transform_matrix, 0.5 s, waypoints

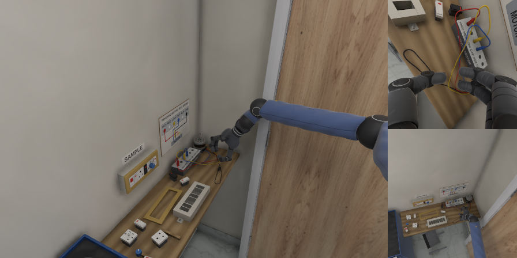R 1016 -198 955, 35 42 -84, 87 19 45, 23, tips 0 -23 158, 15 22 160, -15 22 160. Base. Camera 55 254 1663, 84 -28 -47, -32 -95 1
matrix: -0.348 0.871 0.346 1.016 0.888 0.188 0.419 -0.198 0.300 0.453 -0.840 0.955; gripper: 0.023; thumb: 0.000 -0.023 0.158; index: 0.015 0.022 0.160; middle: -0.015 0.022 0.160
base: 0.000 0.000 0.000

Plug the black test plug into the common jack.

matrix: -0.665 0.741 0.096 1.001 0.746 0.653 0.131 -0.211 0.035 0.159 -0.987 0.937; gripper: 0.022; thumb: 0.000 -0.024 0.158; index: 0.015 0.021 0.160
